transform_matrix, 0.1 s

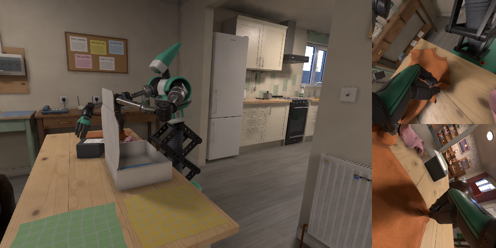R 664 100 833, 33 16 -93, 0 98 18, 0, tips 15 40 125, 20 52 126, 5 47 126, -12 47 122, -27 49 109. L 440 137 868, 5 18 -98, 32 93 19, 0, tips 18 -41 125, 22 -56 127, 8 -50 126, -12 -47 121, -28 -49 109. Base. Camera 679 1510 1205, -46 -86 -21, -88 46 3
right matrix: -0.943 0.003 0.334 0.664 0.061 0.984 0.165 0.100 -0.328 0.176 -0.928 0.833; gripper: 0.000; thumb: 0.015 0.040 0.125; index: 0.020 0.052 0.126; middle: 0.005 0.047 0.126; ring: -0.012 0.047 0.122; little: -0.027 0.049 0.109
left matrix: -0.947 0.319 0.049 0.440 0.322 0.929 0.183 0.137 0.012 0.189 -0.982 0.868; gripper: 0.000; thumb: 0.018 -0.041 0.125; index: 0.022 -0.056 0.127; middle: 0.008 -0.050 0.126; ring: -0.012 -0.047 0.121; little: -0.028 -0.049 0.109
base: 0.000 0.000 0.000

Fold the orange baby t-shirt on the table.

right matrix: -0.945 -0.005 0.328 0.663 0.071 0.973 0.221 0.097 -0.321 0.232 -0.918 0.836; thumb: 0.017 0.062 0.117; index: 0.020 0.039 0.121; middle: 0.005 0.042 0.123
left matrix: -0.976 0.213 0.039 0.440 0.216 0.946 0.241 0.125 0.015 0.243 -0.970 0.873; thumb: 0.021 -0.080 0.103; index: 0.019 -0.032 0.115; middle: 0.005 -0.039 0.120; little: -0.028 -0.050 0.109
